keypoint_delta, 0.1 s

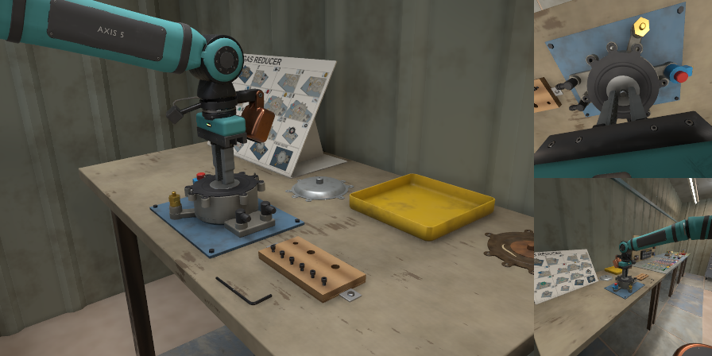R -97 298 854, 0 100 0, -57 0 82, 20. Base. Camera 383, -2 34 94, 100 5 0

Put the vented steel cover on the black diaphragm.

R532489520499499500499499500 B500500500
